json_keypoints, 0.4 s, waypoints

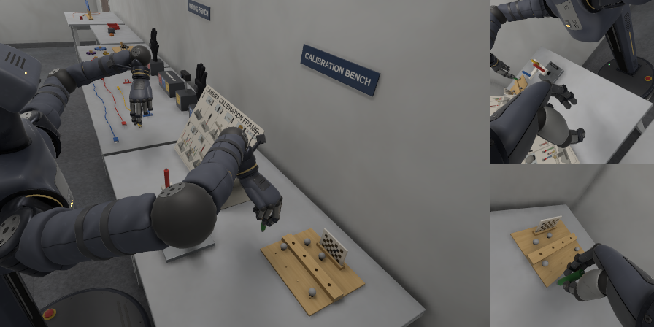R 558 -274 127, 1 0 -100, 42 -91 0, 5, tips 15 37 125, 24 58 125, 6 56 126, -10 42 56, -22 42 51. L 385 328 171, 0 -1 -100, 35 94 0, 46, tips 15 -16 125, 24 -77 125, 6 -77 125, -10 -41 66, -21 -39 60. Base. Camera 191 -737 683, 44 70 -55, 87 -49 8
{"right": {"points": [556.8, -274.7, 246.8, 552.6, -263.1, 126.8, 563.0, -285.5, 126.9], "thumb": [15.3, 36.9, 124.7], "index": [24.1, 57.9, 125.3], "middle": [6.4, 55.5, 125.7], "ring": [-9.9, 42.2, 56.3], "little": [-21.9, 41.9, 51.1]}, "left": {"points": [385.2, 328.9, 291.4, 397.1, 359.2, 171.3, 373.8, 297.4, 171.6], "thumb": [14.6, -16.3, 124.7], "index": [24.0, -77.4, 125.1], "middle": [6.4, -77.2, 125.3], "ring": [-10.0, -40.5, 66.1], "little": [-21.1, -39.3, 59.6]}, "base": [0.0, 0.0, 0.000]}

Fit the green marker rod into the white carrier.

{"right": {"points": [473.8, -242.8, 272.0, 470.9, -233.2, 152.0, 477.7, -252.0, 152.0], "thumb": [16.3, 51.8, 119.7], "index": [22.4, 49.8, 122.6], "middle": [6.1, 48.6, 122.8], "ring": [-10.1, 42.1, 56.3], "little": [-21.4, 41.5, 51.5]}, "left": {"points": [385.2, 329.0, 291.0, 397.1, 359.3, 170.9, 373.9, 297.5, 171.2], "index": [24.0, -77.5, 125.1], "middle": [6.4, -77.1, 124.9], "ring": [-10.1, -40.8, 66.0], "little": [-21.4, -39.3, 58.9]}}
